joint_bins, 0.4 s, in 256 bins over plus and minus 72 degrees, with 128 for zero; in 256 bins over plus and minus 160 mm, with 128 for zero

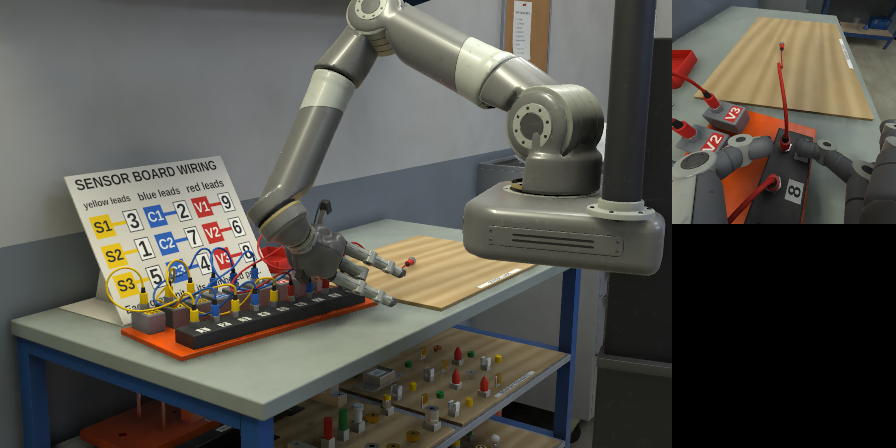R joints 23 61 35 115 -117 101 -128, 480 -150 56, -11 -79 -60, -99 14 0, 25, tips 0 -25 158, 30 121 160, 0 23 160, -30 122 159. Torso joints 865. Base. Camera -159 1385 506, 38 -90 -20, -92 -39 1

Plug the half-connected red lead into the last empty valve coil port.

129 125 130 130 129 129 126 42 128 130 128 128 128 128 128 128 128 128 128 128 129 128 128 128
